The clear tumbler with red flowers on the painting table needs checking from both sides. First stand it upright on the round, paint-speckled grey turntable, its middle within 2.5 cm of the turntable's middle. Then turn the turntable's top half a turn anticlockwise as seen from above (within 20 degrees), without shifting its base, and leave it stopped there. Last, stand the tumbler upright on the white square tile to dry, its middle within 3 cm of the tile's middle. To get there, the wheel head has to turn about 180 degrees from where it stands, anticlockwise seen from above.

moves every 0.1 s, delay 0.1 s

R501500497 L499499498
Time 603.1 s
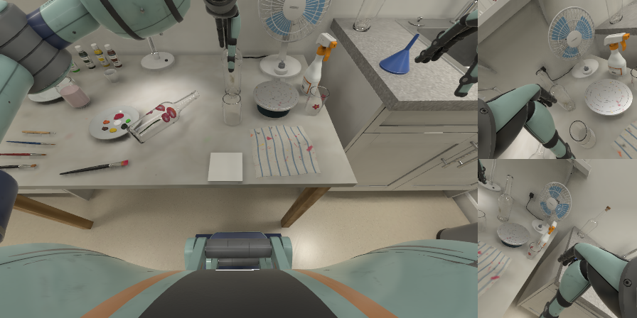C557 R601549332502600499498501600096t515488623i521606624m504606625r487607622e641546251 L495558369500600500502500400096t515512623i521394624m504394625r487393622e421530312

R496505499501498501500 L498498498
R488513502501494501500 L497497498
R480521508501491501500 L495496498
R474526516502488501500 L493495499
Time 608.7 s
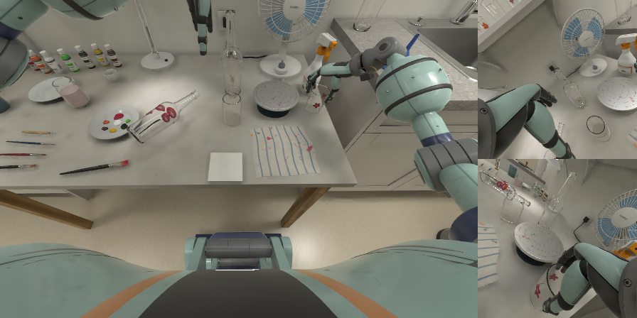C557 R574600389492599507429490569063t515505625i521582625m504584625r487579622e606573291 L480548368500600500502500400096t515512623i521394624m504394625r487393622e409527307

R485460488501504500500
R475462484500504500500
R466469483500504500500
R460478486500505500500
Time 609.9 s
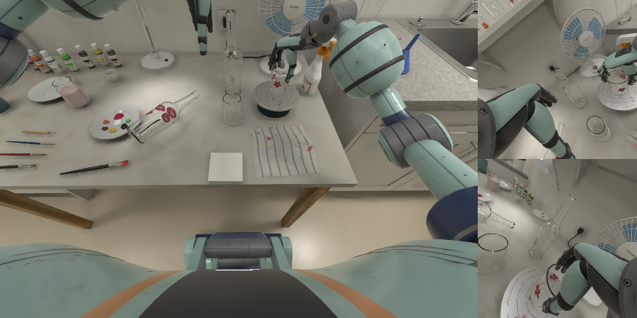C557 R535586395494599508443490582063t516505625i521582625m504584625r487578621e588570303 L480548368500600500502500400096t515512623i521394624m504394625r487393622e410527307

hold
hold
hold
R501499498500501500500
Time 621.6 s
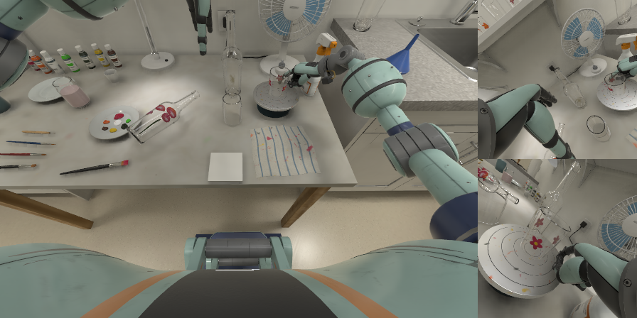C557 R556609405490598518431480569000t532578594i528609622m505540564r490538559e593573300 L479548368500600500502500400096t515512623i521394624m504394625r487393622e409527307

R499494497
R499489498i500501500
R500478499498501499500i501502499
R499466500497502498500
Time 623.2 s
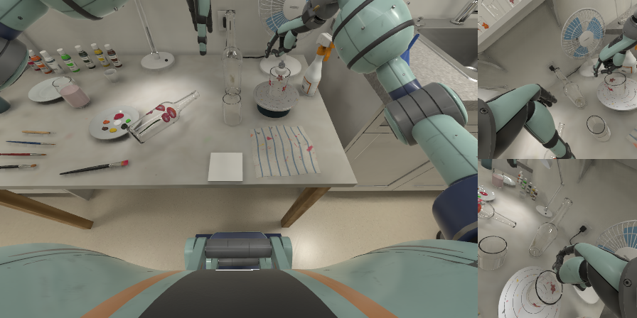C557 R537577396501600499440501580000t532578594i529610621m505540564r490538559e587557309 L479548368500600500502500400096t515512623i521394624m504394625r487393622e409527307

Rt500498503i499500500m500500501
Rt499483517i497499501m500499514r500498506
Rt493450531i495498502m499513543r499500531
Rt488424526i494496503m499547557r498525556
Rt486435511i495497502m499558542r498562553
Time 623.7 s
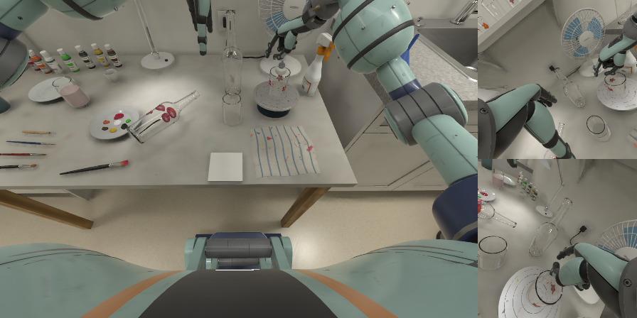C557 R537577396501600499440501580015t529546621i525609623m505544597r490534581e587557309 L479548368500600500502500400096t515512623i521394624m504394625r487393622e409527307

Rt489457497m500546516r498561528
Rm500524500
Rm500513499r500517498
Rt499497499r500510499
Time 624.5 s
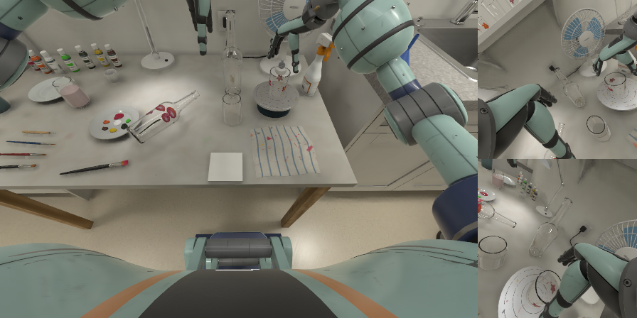C557 R537578396501600499440501580096t515491624i521603625m504603625r488603622e586558309 L479548368500600500502500400096t515512623i521394624m504394625r487393622e409527307

R499520500501500501500t500507501i500499500m500500501r500498500
R500520498t500502500i500505498m500499500r500501500
R500517497t500504500i500501499m500495500r500497500
R500512498t500503500i500501499r500496500
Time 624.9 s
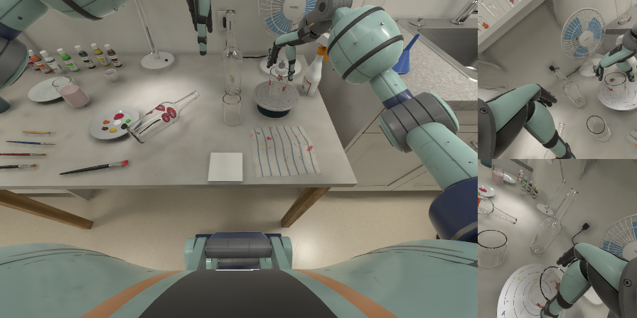C557 R536587397500600500440500580088t515496625i521598627m504601625r488602622e586563307 L479548368500600500502500400096t515512623i521394624m504394625r487393622e409527307

R500506498t500504500i500502499m500495500
Rt500504500m500495500r500496500e493495504
Rt500504500m500495500r500496500
Rt500504500i501505498m500495500r500496500
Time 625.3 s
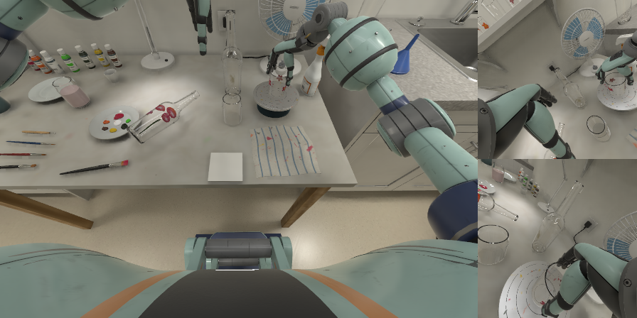C557 R536589397500600500440500580079t515501625i520595627m504595625r488596622e587563307 L479548368500600500502500400096t515512623i521394624m504394625r487393622e409527307

Rt500504500i501509498m500495500r500496500
Rt500504500m500495500r500496500
Rt500504500m500495500r500496500
Rt500504500i500503499m500495500r500496500
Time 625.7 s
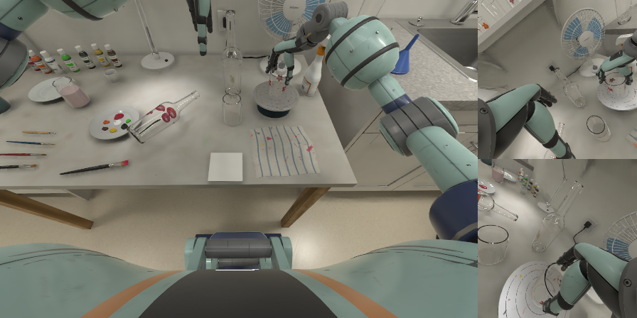C557 R536589397500600500440500580075t515505625i521601626m504589625r488591622e587563307 L479548368500600500502500400096t515512623i521394624m504394625r487393622e409527307

Rt500499500m499500500r500501500
Rt500506500i500498501m500499500
Rt500513500i500495502m500497500
Rt500518499i500492502m500495499
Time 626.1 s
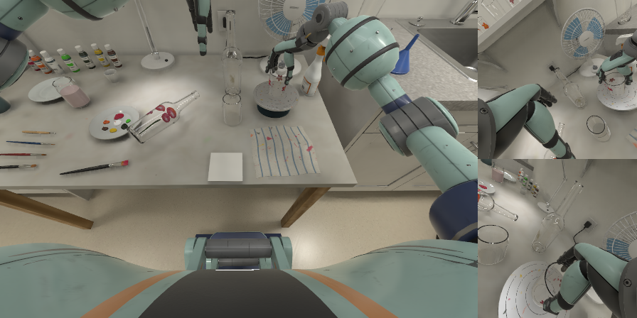C557 R536589397500600500440500580070t516509625i521600626m504589626r488591622e587563307 L479548368500600500502500400096t515512623i521394624m504394625r487393622e409527307

Rt500514499m500493499
Rt500514499i500495501m500490499r500498500
hold
Ri499497501
R499496497t500515498
R497487493
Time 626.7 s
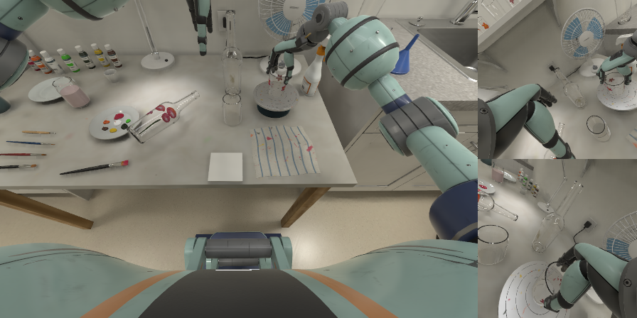C557 R536589397500600500440500580067t516510625i521595627m503588625r488589622e587563307 L479548368500600500502500400096t515512623i521394624m504394625r487393622e409527307

R493480485
R485480472500499500500
R479485461500498500500
R476491456500498500500
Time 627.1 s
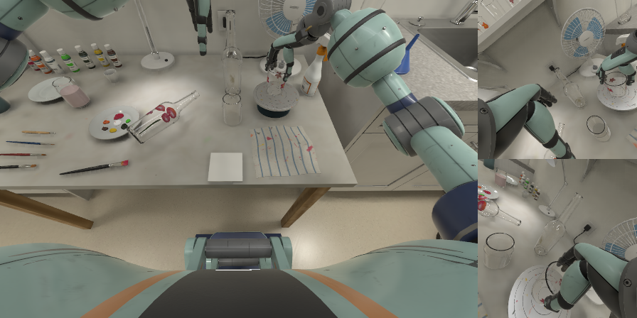C557 R531583388500600500439500579066t516511624i520595627m503589625r488589622e591564305 L479548368500600500502500400096t515512623i521394624m504394625r487393622e409527307

R475495456500498500500
R474498455499498501500t498514499m501490499
R474500455499498501500
R474501455500498500500
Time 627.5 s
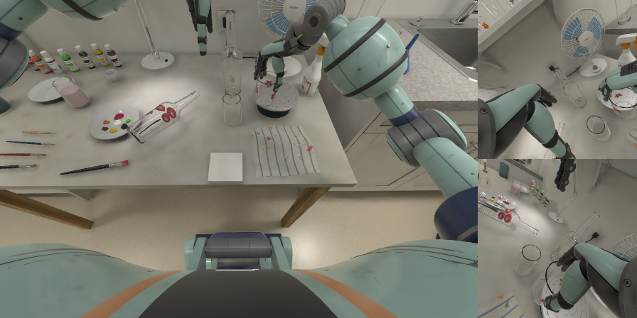C557 R520581369499600500437499578066t515510624i520595627m504589626r488589622e593570302 L479548368500600500502500400096t515512623i521394624m504394625r487393622e409527307

R473502456500498500500
R473503456499498500500
R473505456499498500500
R473506456500498500500
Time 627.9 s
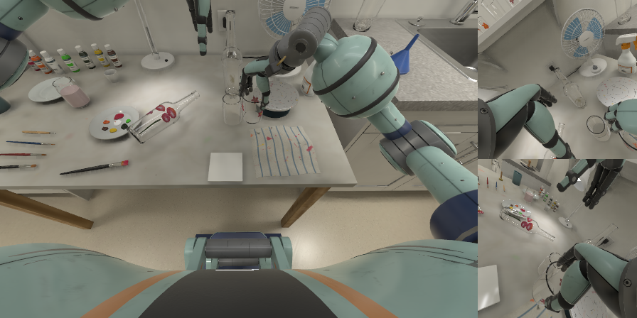C557 R509583350500600500435499576066t514510624i520595627m504589626r488589622e590574301 L479548368500600500502500400096t515512623i521394624m504394625r487393622e409527307

R474509456499498500500
R474512458499498500500
R475516460500497500500
R478522464
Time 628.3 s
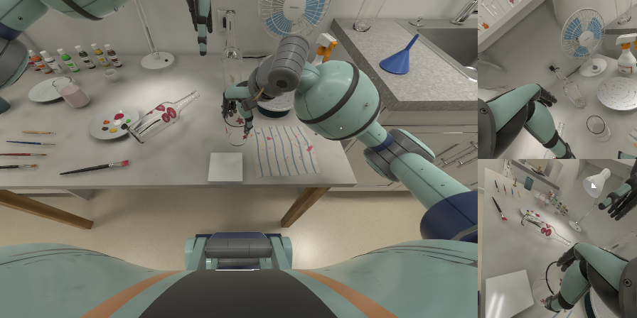C557 R498587333499600500433499575066t514510624i520595627m504589626r488589622e585579300 L479548368500600500502500400096t515512623i521394624m504394625r487393622e409527307

R483526472499498500500e493515493
R490524483
R497517492500499500500
R500508497
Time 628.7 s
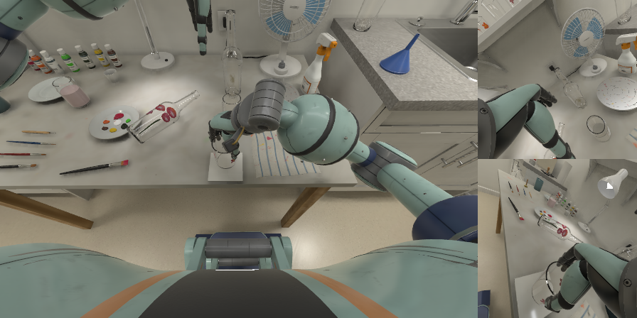C557 R491598321499600500431500573066t514510624i520595627m504589626r488589622e581585297 L479548368500600500502500400096t515512623i521394624m504394625r487393622e409527307

hold
hold
hold
R499500498
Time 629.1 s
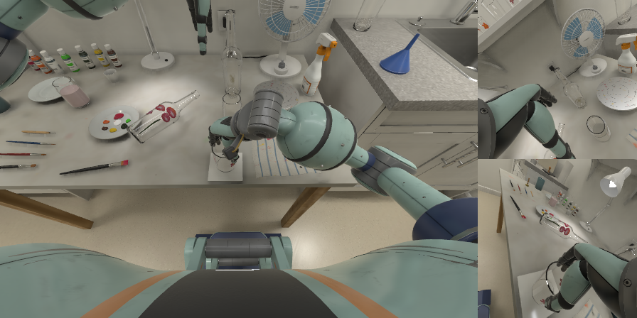C557 R491600321499600500431500572066t514510624i520595627m504589626r488589622e582587296 L479548368500600500502500400096t515512623i521394624m504394625r487393622e409527307

R498501497
R498502497
R499502498
R500502498
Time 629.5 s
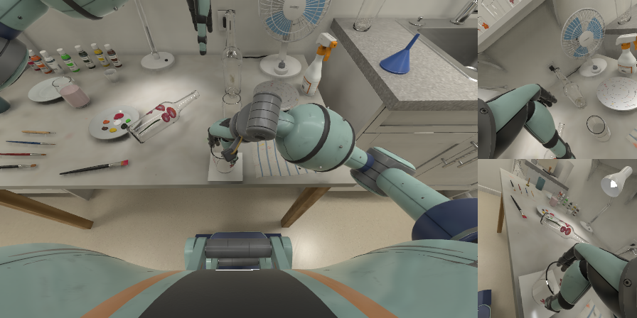C557 R490602320499600500431500572066t514510624i520595627m504589626r488589622e581587295 L479548368500600500502500400096t515512623i521394624m504394625r487393622e409527307

R501502499t501514499i501498500
R500502499
R500503498t501516499i500498500m501488499r500499500
R500503498
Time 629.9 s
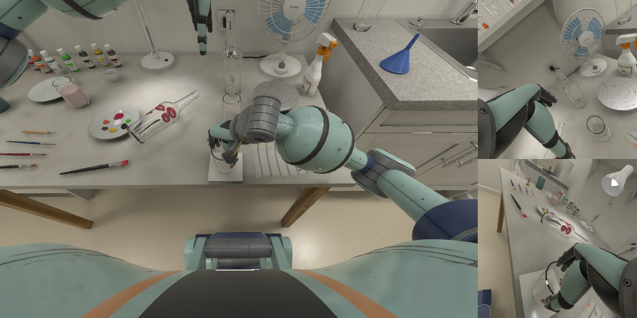C557 R490603320499600500431500572065t516511625i521594627m504589626r488589622e582588295 L479548368500600500502500400096t515512623i521394624m504394625r487393622e409527307

R500498499
R500498499
hold
hold
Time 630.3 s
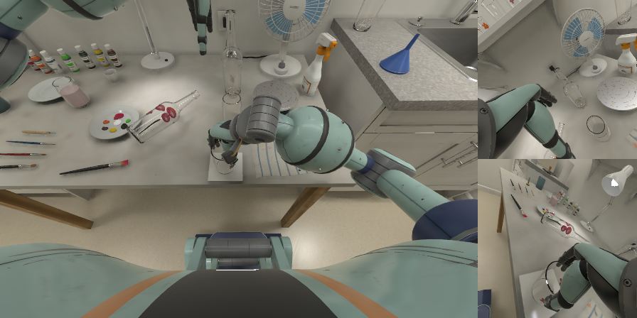C557 R490603320499600500431500572065t516511625i521594627m504589626r488588622e582588295 L479548368500600500502500400096t515512623i521394624m504394625r487393622e409527307

Rt498515498r500499500 L500499498
hold
Rt499513499m500489499
Rt500505500m500495500
Rt501500500i500501500m501500500r500501500
Rt501500500m500501500
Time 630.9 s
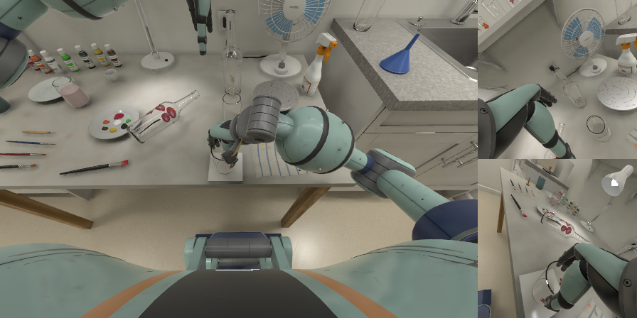C557 R490603320499600500431500572066t515511625i521594627m504589626r488588622e582588295 L479548368500600500502500400096t515512623i521394624m504394625r487393622e409527307

R500498498t500499500i500501500m500501500r500502500
Ri500501500m500501500r500502500
R500497499t500498500i500502500m500502500r500503500
R500491499t500493500i500505499m500506500r500507500
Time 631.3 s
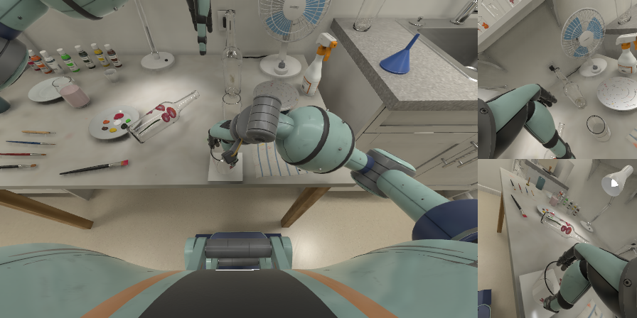C557 R490602320499600500431500572069t516509625i521596627m504591626r488589622e582588295 L479548368500600500502500400096t515512623i521394624m504394625r487393622e409527307

R500484498t499486500i500506499m500508500r500510500
R500473498t499484499i500506498m500510499r500511500
R502463498t500486498i500505498m500509499r500510500
R506458497
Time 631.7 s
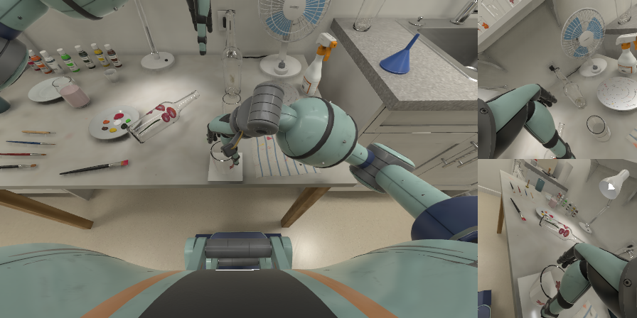C557 R491595320499600500431500572090t515495625i521601626m504600626r488600622e580585298 L479548368500600500502500400096t515512623i521394624m504394625r487393622e409527307

R511457495t500497499m500503500
R521461492e517470511
R530468490e534465506
R535476489e542470497
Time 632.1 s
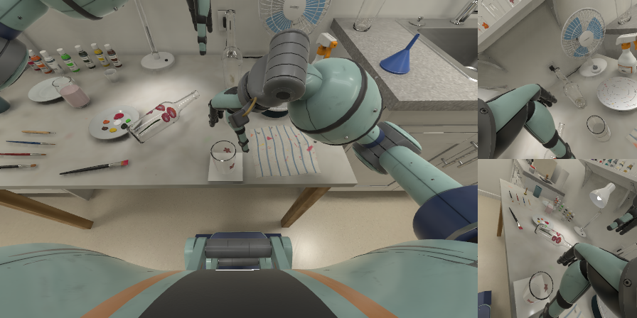C557 R498576318499600500431499572096t515488623i521601626m504606625r488606622e586570305 L479548368500600500502500400096t515512623i521394624m504394625r487393622e409527307

R537484488e541481489
R531491489
R522495492
R512497496
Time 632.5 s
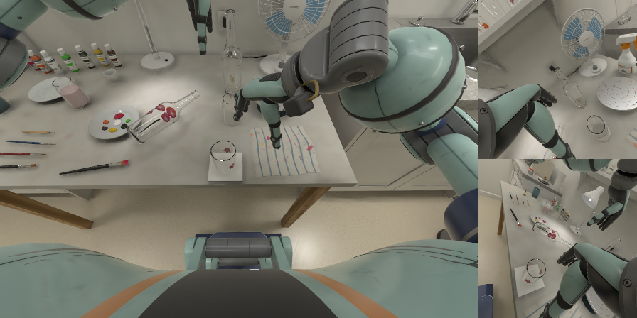C557 R512570314499600500431499572096t515488623i521601626m504606625r488606622e600564300 L479548368500600500502500400096t515512623i521394624m504394625r487393622e409527307

hold
hold
hold
R499499498
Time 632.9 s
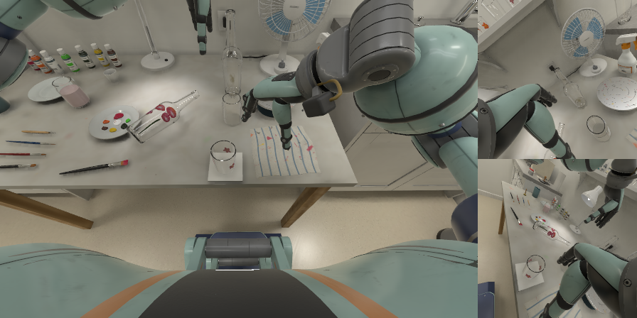C557 R514569313499600500431500572096t515488623i521601626m504606625r488606622e601564300 L479548368500600500502500400096t515512623i521394624m504394625r487393622e409527307

hold
hold
hold
hold
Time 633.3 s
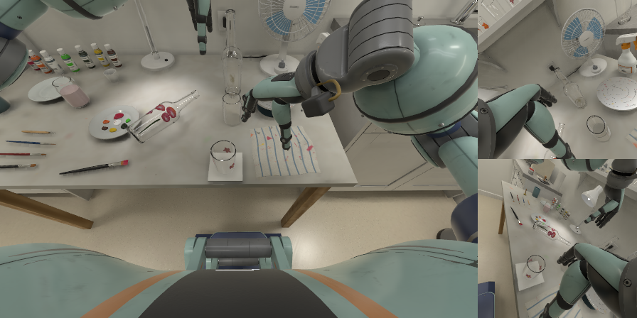C557 R514569313500600500431500572096t515488623i521601626m504606625r488606622e601563300 L479548368500600500502500400096t515512623i521394624m504394625r487393622e409527307

hold
hold
hold
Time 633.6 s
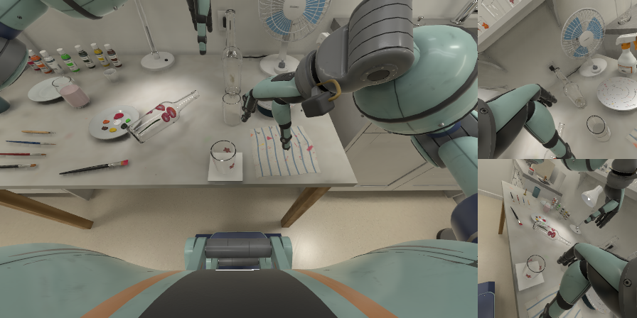C557 R514569313500600500431500572096t515488623i521601626m504606625r488606622e601563300 L479548368500600500502500400096t515512623i521394624m504394625r487393622e409527307

hold
hold
hold
hold
hold
hold
hold
hold
hold
hold
hold
hold
hold
hold
hold
hold
hold
hold
hold
hold
hold
hold
hold
hold
hold
hold
hold
hold
hold
hold
hold
hold
hold
hold
hold
hold
hold
Ri500504499
done
